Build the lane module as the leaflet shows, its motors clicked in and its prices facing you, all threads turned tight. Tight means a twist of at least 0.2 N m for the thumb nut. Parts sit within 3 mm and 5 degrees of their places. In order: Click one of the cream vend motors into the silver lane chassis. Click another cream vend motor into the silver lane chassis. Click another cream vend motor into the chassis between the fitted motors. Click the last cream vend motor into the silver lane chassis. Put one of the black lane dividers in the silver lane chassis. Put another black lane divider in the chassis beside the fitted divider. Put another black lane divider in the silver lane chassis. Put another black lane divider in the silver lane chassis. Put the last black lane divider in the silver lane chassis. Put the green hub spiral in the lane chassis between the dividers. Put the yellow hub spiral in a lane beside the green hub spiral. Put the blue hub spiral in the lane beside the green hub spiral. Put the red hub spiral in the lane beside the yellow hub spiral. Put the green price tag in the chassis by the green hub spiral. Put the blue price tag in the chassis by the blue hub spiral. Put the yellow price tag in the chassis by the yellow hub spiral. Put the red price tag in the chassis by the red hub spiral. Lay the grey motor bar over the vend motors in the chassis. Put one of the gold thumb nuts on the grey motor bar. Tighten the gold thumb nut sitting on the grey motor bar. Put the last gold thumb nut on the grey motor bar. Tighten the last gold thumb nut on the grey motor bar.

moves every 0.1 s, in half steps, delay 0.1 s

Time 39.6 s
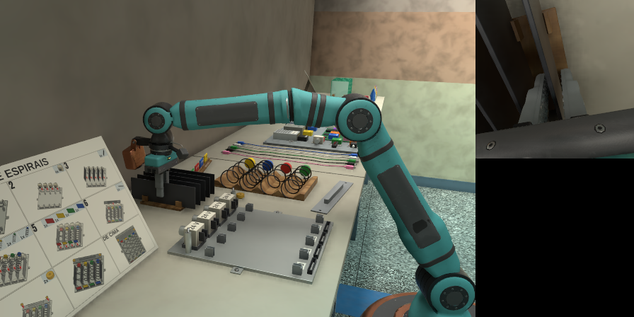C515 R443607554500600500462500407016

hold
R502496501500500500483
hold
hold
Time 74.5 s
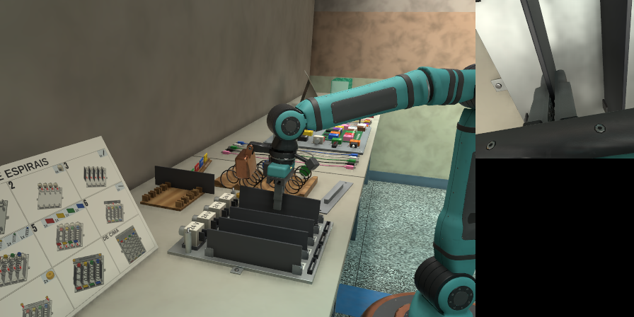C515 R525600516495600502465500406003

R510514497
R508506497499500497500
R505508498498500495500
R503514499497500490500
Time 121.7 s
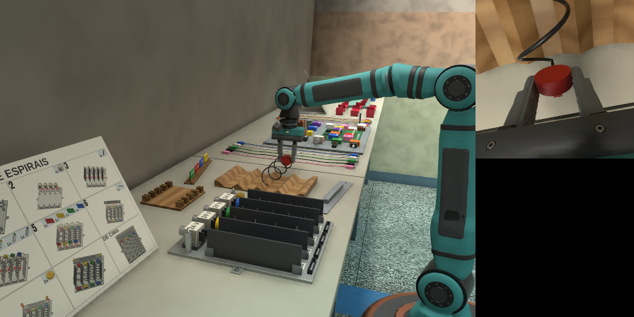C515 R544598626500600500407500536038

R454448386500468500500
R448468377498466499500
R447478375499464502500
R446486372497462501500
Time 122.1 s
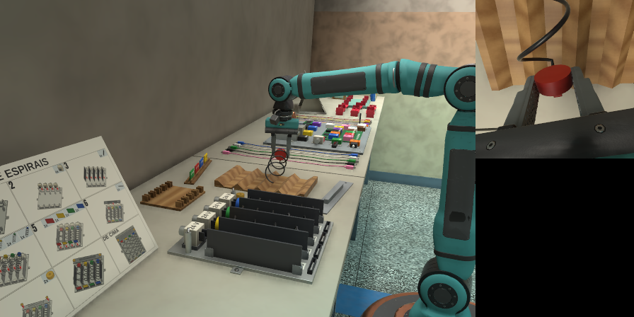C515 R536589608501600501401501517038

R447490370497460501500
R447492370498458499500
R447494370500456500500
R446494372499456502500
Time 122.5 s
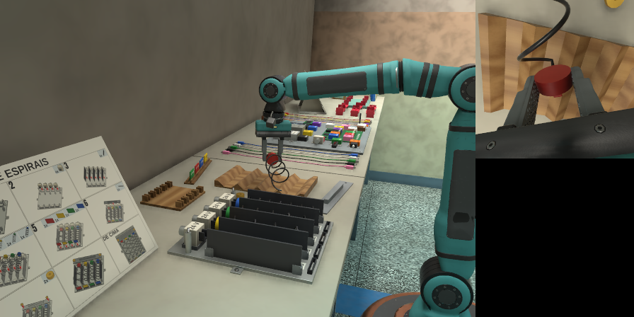C515 R526587586501600501400501493038

R446496372497456501500
R446494372497456501500
R446494372498456499500
R446494372497454501500
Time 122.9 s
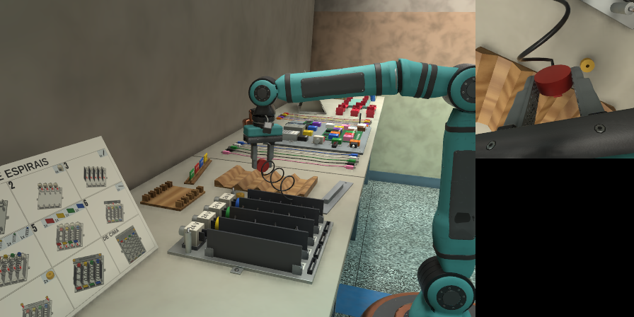C515 R516587564501600501406501467038

R446494372497454501500
R446496372497454501500
R446494372499456502500
R446494372500456500500
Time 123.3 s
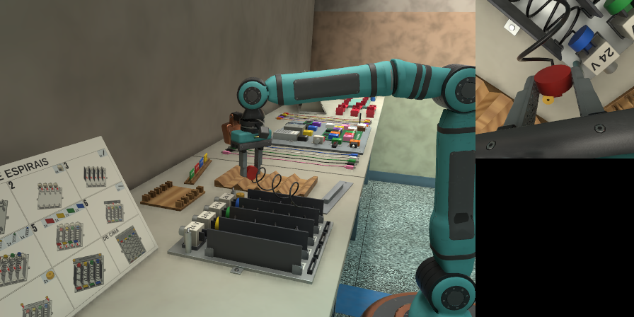C515 R507586542500600501418501442038

R446494372498458499500
R446494372498458499500
R445496374497460501500
R445494374497462501500
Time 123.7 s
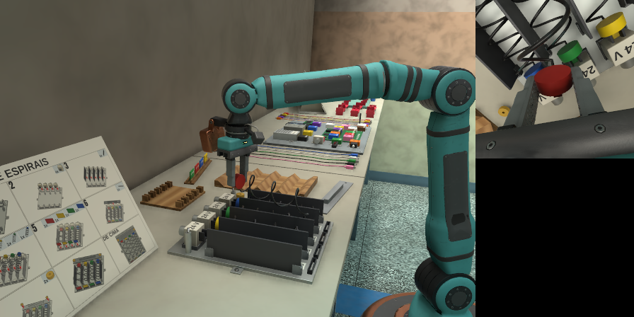C515 R497585520501600501436501424038

R445494374497464501500
R445496374498466499500
R447500377500468500500
R455508393500474500500
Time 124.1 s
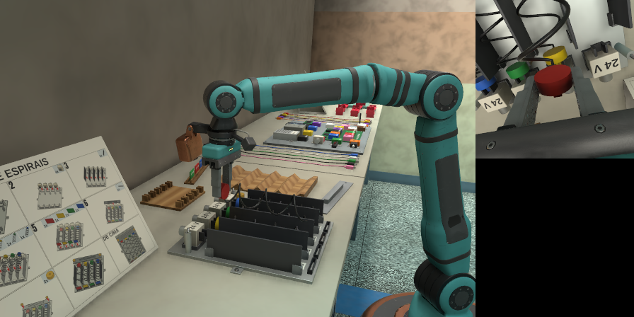C515 R487584499500600501454501411038

R466514415497480501500
R479512450497488501500
R491504479
hold
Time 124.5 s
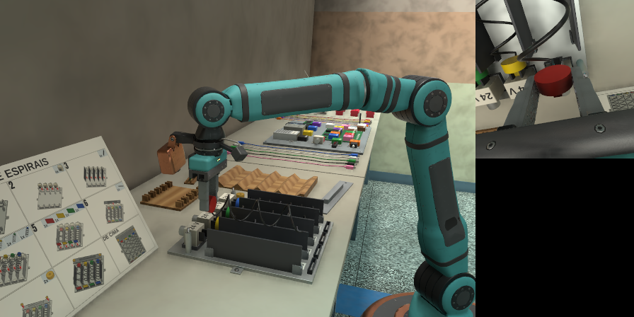C515 R481587485500600500464500407038

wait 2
R502498501
R503498503
hold
R502498505
hold
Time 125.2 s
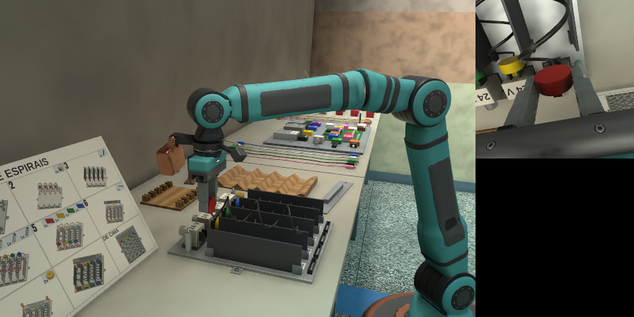C515 R480587485500600500464500407038

hold
hold
hold
R504512502
R504530502
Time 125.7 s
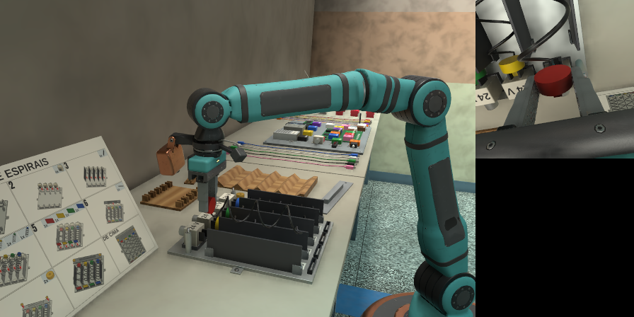C515 R480587485500600500464500407038

R502548501
R502558501
R502562501
R502562501
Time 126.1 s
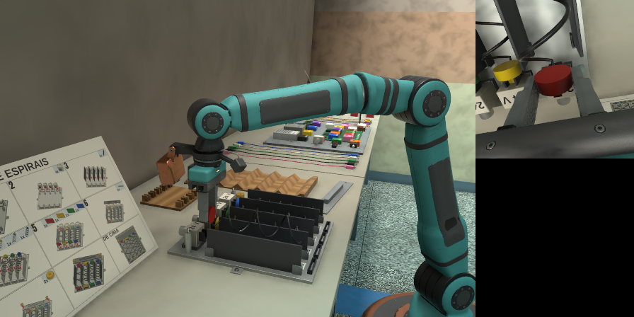C515 R480594485500600500464500407038

R502550501
R503540503
R503528503
R502522501
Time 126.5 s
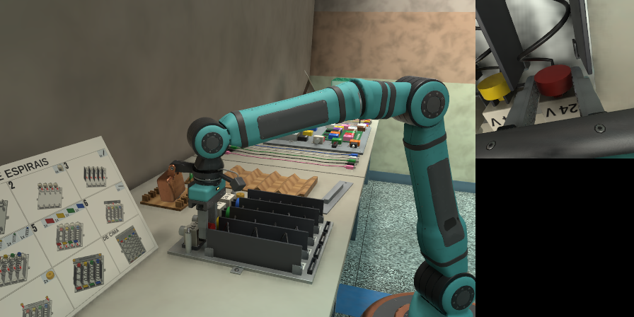C515 R480604485500600500464500407038

R502514501
hold
hold
R502500501500500500510
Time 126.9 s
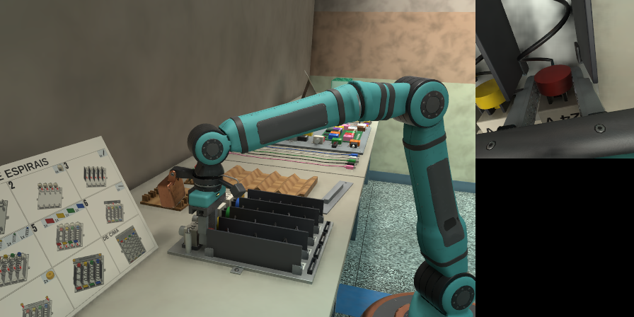C515 R480607485500600500464500407038

R502500501500500500509
hold
hold
R503490503
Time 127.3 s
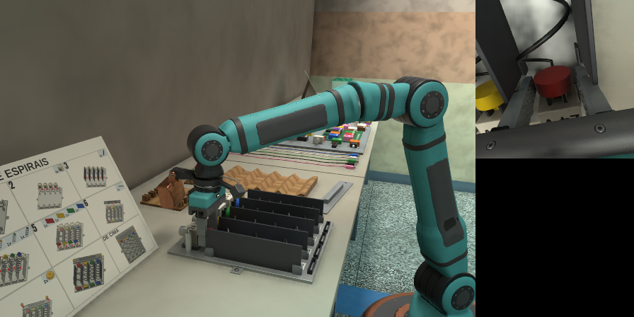C515 R480608485500600500464500407047

R501464503
R501434507
R498408527500508500500
R493404555500518500500
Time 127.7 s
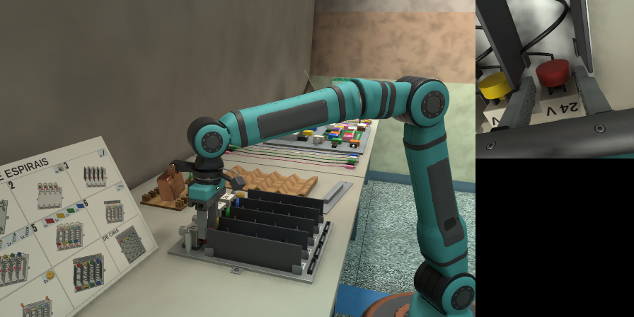C515 R480601485500600500464500407047

R486424592500528500500
R481450615500534500500
R479474630500536500500
R478486634500538500500
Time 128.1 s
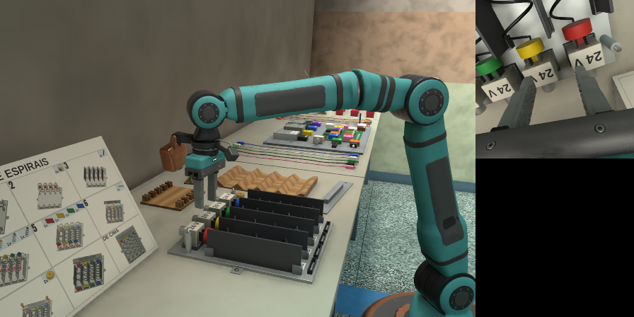C515 R478589501500600500449500414047

R478496634500540500500
R478500634502542501475
R478504634502544501500
R480504634502544501500
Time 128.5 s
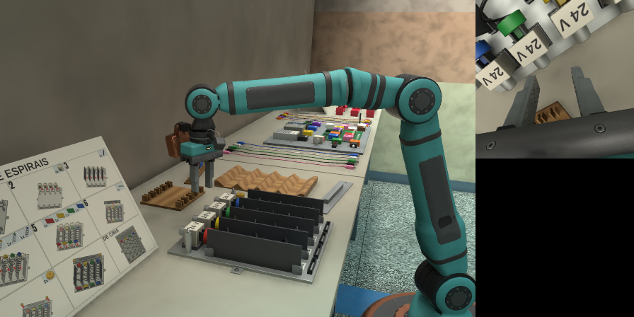C515 R474589524500600500430500429028

R480506634500546500500
R478504634500546500500
R478504634500546500500
R478506634503546499500
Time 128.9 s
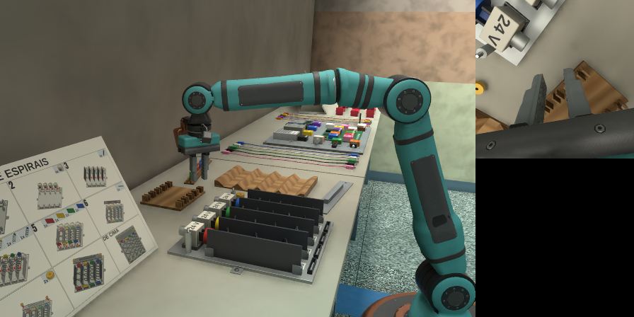C515 R470590547500600499413500451022

R478506634503544499500
R478506634502544501500
R479504632502542501500
R479504632502542501500
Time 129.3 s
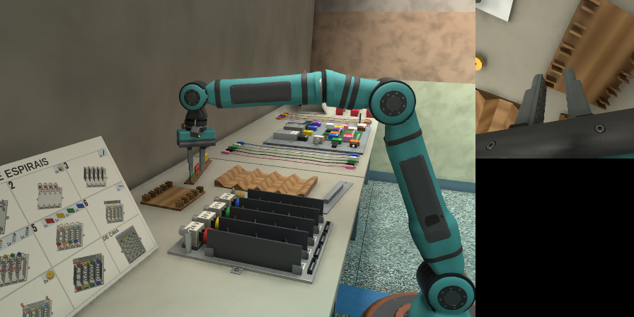C515 R466591570500600499403500476022

R479504632500540500500
R479506632500540500500
R478508634500536500500
R480510628502534501500
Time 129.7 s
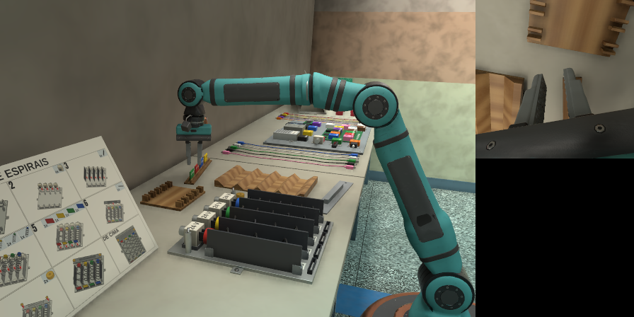C515 R463593593500600499400500500022

R483518612502528501500
R487522585502522501500
R493516549
R498508521
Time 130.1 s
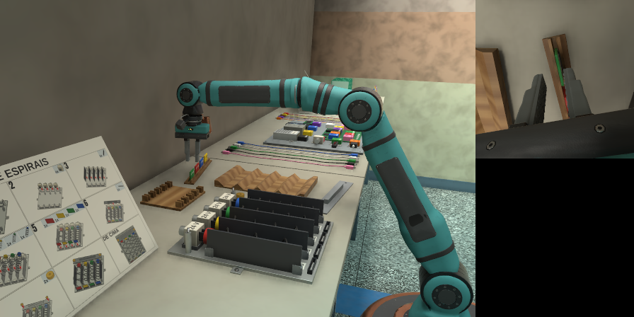C515 R460596612500600499401500516022

R501498503
hold
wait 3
R500496494
hold
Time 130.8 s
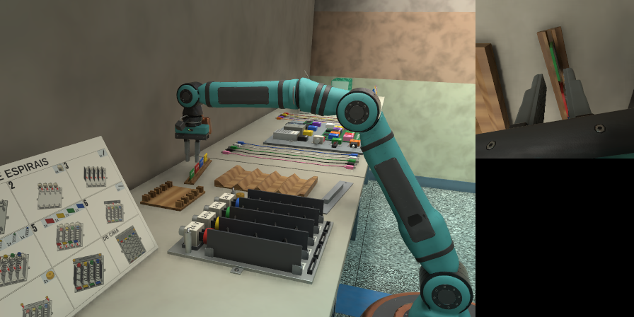C515 R460597614500600500401500517022

hold
hold
hold
R501516498
R501534498
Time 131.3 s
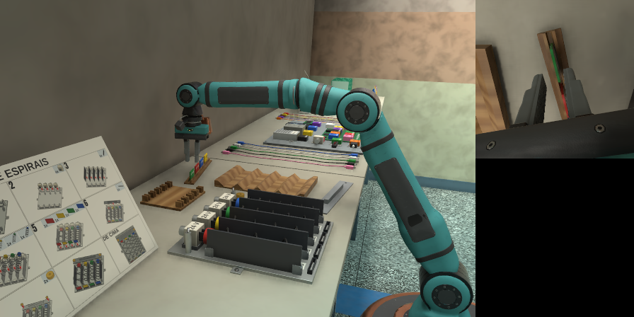C515 R459597613500600500401500517022

R499548497
R501548498
R501540498
R503532499
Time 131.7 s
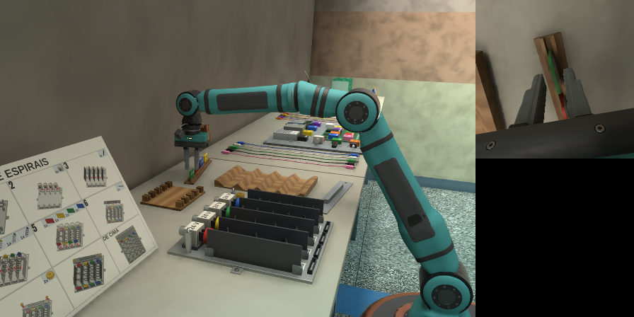C515 R459605613500600500401500517022

R501518498
hold
hold
R503496497
